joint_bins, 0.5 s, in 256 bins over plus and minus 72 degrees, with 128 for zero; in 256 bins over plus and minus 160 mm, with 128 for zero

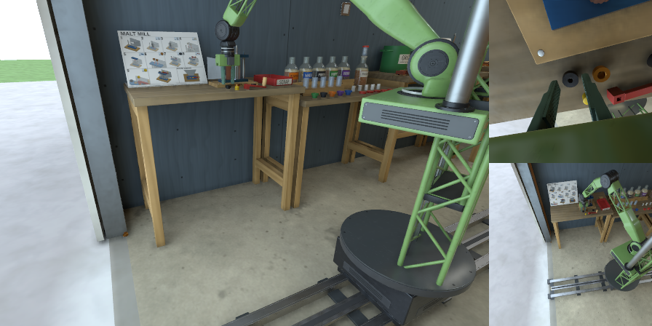R joints -12 47 96 0 37 29, 890 171 823, 0 0 -100, -31 -95 0, 39. Torso joints 583. Base. Camera -192 1126 1018, 65 -65 -40, -70 -71 1

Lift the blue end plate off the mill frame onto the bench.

128 120 125 128 139 95 128 128 128 128 128
